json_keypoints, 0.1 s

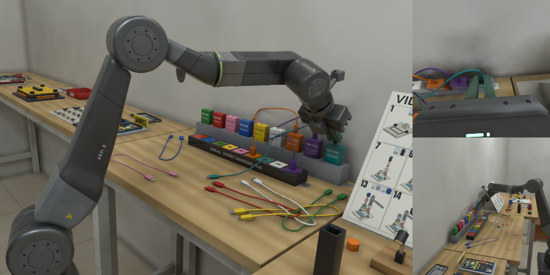R 726 -244 125, 72 0 -70, 0 -100 0, 11. Base. Camera -130 -672 385, 65 70 -29, 74 -67 4
{"arm": {"points": [639.5, -244.1, 208.7, 725.5, -228.5, 125.0, 725.6, -259.6, 125.1]}, "base": [0.0, 0.0, 0.000]}

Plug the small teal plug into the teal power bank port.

{"arm": {"points": [641.2, -244.1, 196.2, 725.7, -233.5, 111.1, 725.8, -253.5, 111.0]}, "base": [-0.2, 0.0, 0.000]}
